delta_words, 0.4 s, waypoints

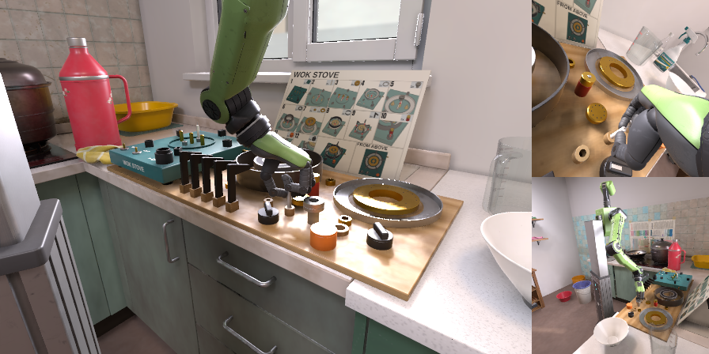R 41 251 543, 3 100 -3, 100 -3 -7, 0, tips 17 35 106, 19 55 108, 7 43 74, -10 40 66. Base. Camera 1097, -1 35 94, 100 2 0

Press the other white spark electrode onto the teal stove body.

R right 1 up 14 away 1 ccw 2t502514492i503487491m500500495r500500495 B500500500
